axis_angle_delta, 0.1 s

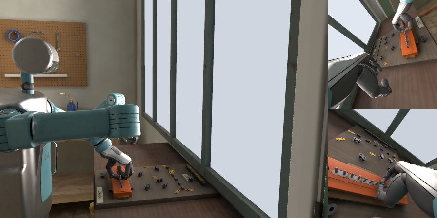R 403 -27 37, -1 8 -100, 94 -35 -3, 0, tips 17 35 107, 19 51 108, 7 45 63. L 466 240 102, 0 0 -100, -57 82 0, 15, tips 17 -25 106, 17 -68 108, 6 -43 74. Base. Camera 310 -1067 445, 24 96 -13, 97 -24 1

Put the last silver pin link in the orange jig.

right position: 0.0 0.0 -0.1; gripper: 0.1; thumb: 0.0 -0.2 -0.1; index: 0.0 0.3 0.0; middle: 0.0 0.0 0.0
left position: 0.0 0.0 0.0; gripper: 1.6; thumb: 0.0 0.0 0.0; index: 0.0 0.0 0.0; middle: 0.0 0.0 0.1
